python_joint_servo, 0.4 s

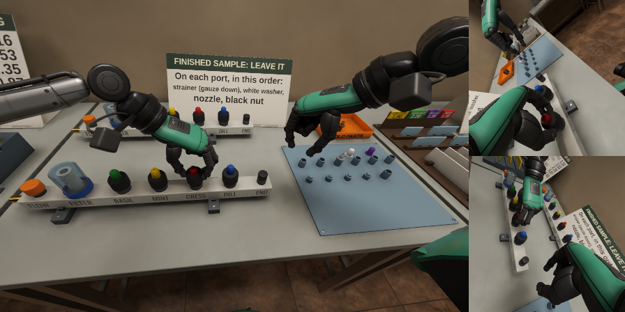R joints 69 104 -42 138 107 -61 4, 369 -259 171, 0 0 -100, 82 57 0, 13, tips 15 27 124, 15 66 126, 7 43 74, -10 40 66, -22 39 59. L joints 101 32 -89 102 113 -60 -37, 429 -43 94, 0 0 -100, 18 98 0, 29, tips 13 -24 124, 24 -68 125, 6 -68 124, -10 -43 56, -22 -41 51. Torso joints 220. Base. Head -19 36. Camera 151 -28 407, 67 -26 -69, -32 -95 5
right.servo_j([1.208, 1.821, -0.731, 2.410, 1.870, -1.057, 0.063])
right.gripper.move(0.013)
right.move_thumb(0.015, 0.027, 0.124)
right.move_index(0.015, 0.066, 0.126)
right.move_middle(0.007, 0.043, 0.074)
right.move_ring(-0.010, 0.040, 0.066)
right.move_little(-0.022, 0.039, 0.059)
left.servo_j([1.759, 0.566, -1.556, 1.772, 1.971, -1.052, -0.642])
left.gripper.move(0.029)
left.move_thumb(0.013, -0.024, 0.124)
left.move_index(0.024, -0.068, 0.125)
left.move_middle(0.006, -0.068, 0.124)
left.move_ring(-0.010, -0.043, 0.056)
left.move_little(-0.022, -0.041, 0.051)
torso.move(0.220)
base.move(0.000, 0.000, 0.000)
head.move(-0.330, 0.620)

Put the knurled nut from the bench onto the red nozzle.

right.servo_j([1.207, 1.821, -0.733, 2.411, 1.868, -1.054, 0.063])
right.move_middle(0.007, 0.044, 0.074)
right.move_little(-0.022, 0.040, 0.059)
left.servo_j([1.699, 0.270, -1.497, 1.356, 2.178, -1.601, -1.500])
left.gripper.move(0.014)
left.move_thumb(0.019, -0.052, 0.115)
left.move_index(0.021, -0.052, 0.120)
left.move_middle(0.006, -0.058, 0.121)
left.move_little(-0.021, -0.041, 0.051)
